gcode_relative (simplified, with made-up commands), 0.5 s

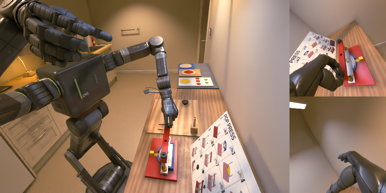R 492 -273 684, 85 35 -39, 45 -88 18, 96, tips 15 -12 123, 21 106 124, 4 106 125, -13 107 122, -28 104 102. L 439 132 163, 0 0 -100, -61 79 0, 23, tips 16 -28 124, 24 -66 126, 5 -66 126, -10 -43 56, -22 -42 51. Base. Camera 693 -459 716, -47 73 -50, 87 49 -10

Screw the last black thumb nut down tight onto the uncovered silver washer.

T1 G91 G1 X-0.5 Y0.3 Z0.2
T2 G91 G1 X-1.3 Y-0.8 Z-7.1 A0.0 B-0.1 C3.5 S24.9
T2 M100 (thumb) 0.5 12.7 3.1
T2 M100 (index) 1.0 -10.3 2.8
T2 M100 (middle) 0.1 -6.8 2.0
